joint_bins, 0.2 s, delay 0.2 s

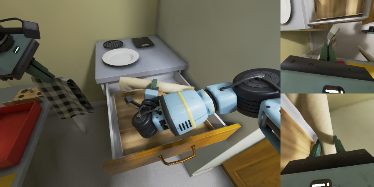R joints 113 12 -117 106 2 -108 28, 587 -66 991, 97 -24 -4, 4 -1 100, 41. L joints 132 64 -79 118 97 -91 -35, 467 278 1127, 34 -13 -93, -94 1 -34, 4. Torso joints 424. Base. Head 0 45. Camera 187 -1 1336, 71 0 -70, 0 -100 0

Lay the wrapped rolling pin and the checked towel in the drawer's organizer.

128 129 128 128 128 129 128 81 128 127 128 128 128 128 129 0 128 128 128 128 128 128
